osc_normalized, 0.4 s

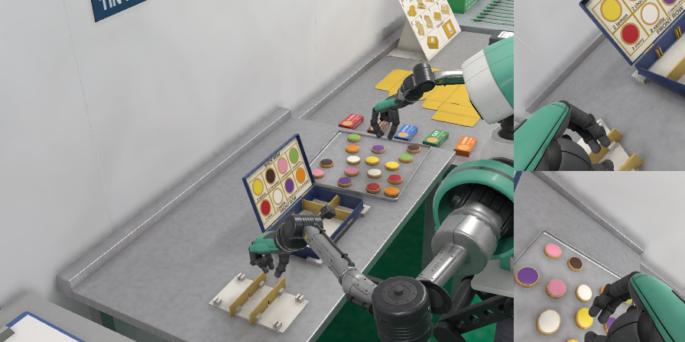R 477 -339 131, 0 0 -100, 99 -10 0, 16, tips 15 31 125, 24 63 125, 6 62 125, -10 40 66, -22 39 59. L 483 297 75, 8 -2 -100, -97 24 -9, 14, tips 15 -32 124, 23 -61 126, 6 -62 126, -10 -40 66, -21 -39 59. Base. Camera -230 1365 1089, 49 -71 -50, -84 -53 -7

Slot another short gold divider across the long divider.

[0.000, 0.000, 0.000, 0.000, 0.000, 0.000, 0.65, 0.000, 0.000, 0.000, 0.000, 0.000, 0.000, 0.000, 0.000, 0.000, 0.000, 0.000, 0.000, 0.000, 0.000, 0.000, -0.066, 0.371, -0.047, -0.016, -0.013, 0.327, 0.70, 0.000, 0.000, 0.000, 0.000, 0.000, 0.000, 0.000, 0.000, 0.000, 0.000, 0.000, 0.000, 0.000, 0.000, 0.000, 0.000, 0.000, 0.000]
